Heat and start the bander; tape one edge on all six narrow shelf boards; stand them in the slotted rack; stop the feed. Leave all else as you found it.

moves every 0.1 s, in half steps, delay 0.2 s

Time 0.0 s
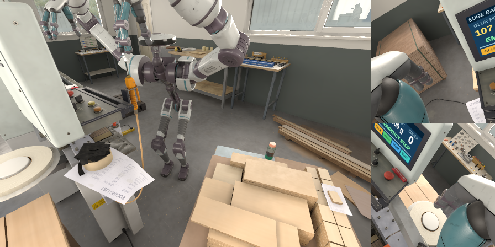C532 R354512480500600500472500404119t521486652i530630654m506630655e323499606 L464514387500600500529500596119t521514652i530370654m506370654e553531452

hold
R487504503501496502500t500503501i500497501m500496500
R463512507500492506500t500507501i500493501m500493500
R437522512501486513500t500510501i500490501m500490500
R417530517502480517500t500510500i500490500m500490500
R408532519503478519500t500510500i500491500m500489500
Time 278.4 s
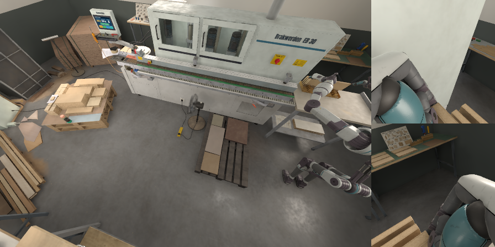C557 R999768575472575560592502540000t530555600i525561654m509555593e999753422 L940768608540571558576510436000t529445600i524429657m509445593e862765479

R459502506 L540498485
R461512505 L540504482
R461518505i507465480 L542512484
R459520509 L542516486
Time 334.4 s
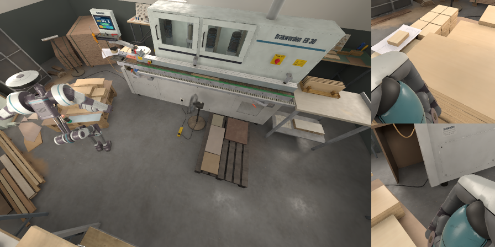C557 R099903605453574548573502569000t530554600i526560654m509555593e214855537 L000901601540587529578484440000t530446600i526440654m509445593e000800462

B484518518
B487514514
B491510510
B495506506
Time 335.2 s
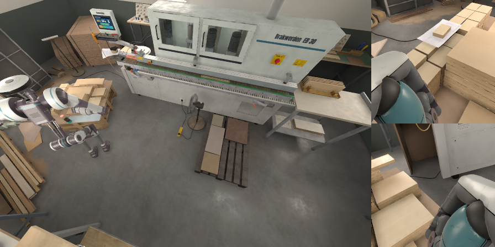C557 R082903590449574544567502574000t530554600i526560654m509555593e203855532 L000901575538587532582484446000t530446600i526440654m509445593e000800440

hold
hold
hold
hold
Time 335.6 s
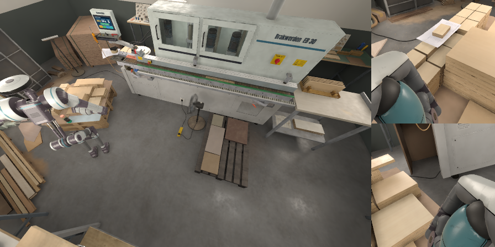C557 R082903590449574544567502574000t530554600i526560654m509555593e203855532 L000901576538587532582484446000t530446600i526440654m509445593e000800440

hold
hold
hold
hold
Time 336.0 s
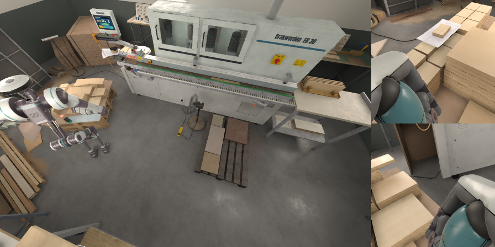C557 R082903590449574544567502574000t530554600i526560654m509555593e203855532 L000901576538587532582484446000t530446600i526440654m509445593e000800440

hold
hold
hold
R496524513500498500500 L502524515500498500500
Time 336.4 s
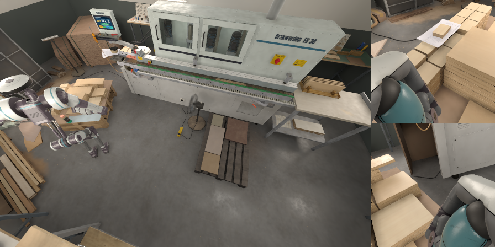C557 R082903590449574544567502574000t530554600i526560654m509555593e203855532 L000901576538587532582484446000t530446600i526440654m509445593e000800440

R494548527500496500500 L505548534501496501500
R492574541e485502511 L504576552
R491586551e474504514 L499588561
R492594554499502501500e465506512 L501596565500500500500
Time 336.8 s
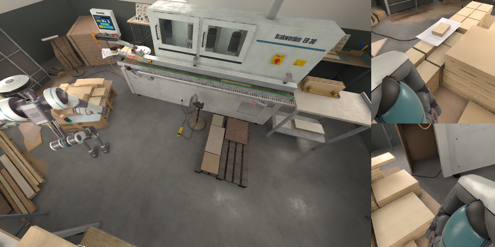C557 R081909594449574543566502575000t530554600i526560654m509555593e201856533 L000907580537587533583485447000t530446600i526440654m509445593e000807446

R492594554e459508509 L501594568
R493594553500502500500e455510508 L499594567501502501500
R491594551e449510508 L501596565
R493592550500502500500e445510510 L500596559
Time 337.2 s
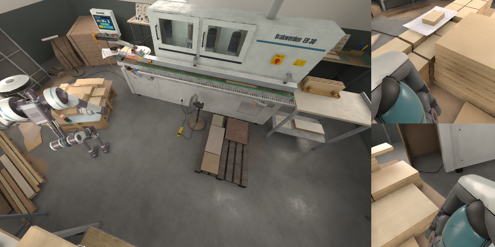C557 R079929605449574543567503574000t530554600i526560654m509555593e193857535 L000927593538587532583484446000t530446600i526440654m509445593e000819466

R492588541e445508507 L501590555499500501500
R493578529e449508503 L501578538
R495564517e454512488 L499562526500500503500
R496552504e460518472 L498554511
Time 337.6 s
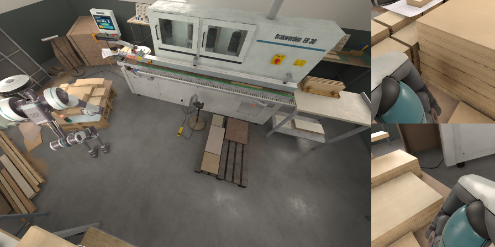C557 R077948614449574544567503574000t530554600i526560654m509555593e182859536 L000946605539587532582483445000t530446600i526440654m509445593e000825489

R496544499e465516474 L498546509
R490534496 L507538504
R480516498 L520522502
R473502497 L524506506
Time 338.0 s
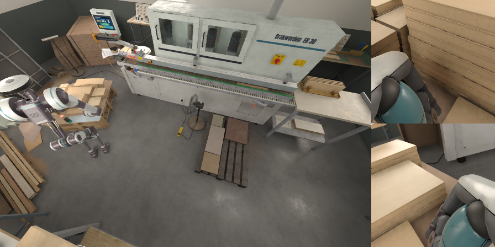C557 R076959615449574544567503574000t530554600i526560654m509555593e174862532 L000957607539587532582484445000t530446600i526440654m509445593e000833499

R471500493 L524500500
R473502492 L528502499i500501500e473482492
R471502490i501496499 L531504498e480486493
R468504490i501494498 L535506500i501506498e490496491
